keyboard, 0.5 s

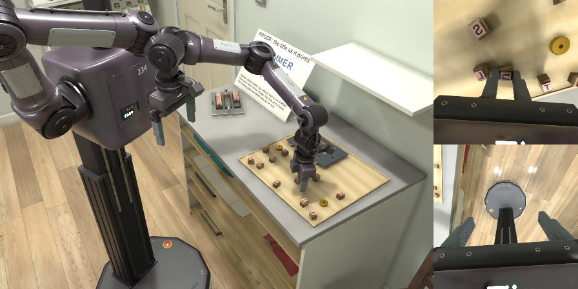R -128 578 812, 0 100 0, -59 0 -81, 110. L 259 973 996, 0 100 0, 11 0 -99, 23. Base. Camera 1004, -3 62 79, 100 4 0

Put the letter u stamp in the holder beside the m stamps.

L> a1 r14 x8
